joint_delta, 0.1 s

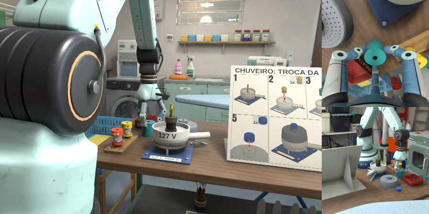R joints -24 29 98 -6 44 -110, 449 209 847, 0 0 -100, -74 67 0, 46, tips 0 -32 146, 27 15 146, -26 14 147. Torso joints 208. Base. Camera -176 -263 1079, 81 54 -21, 56 -83 2

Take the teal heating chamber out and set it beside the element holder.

R500493499501508499508t500494500i505503500m494503500 B500500500
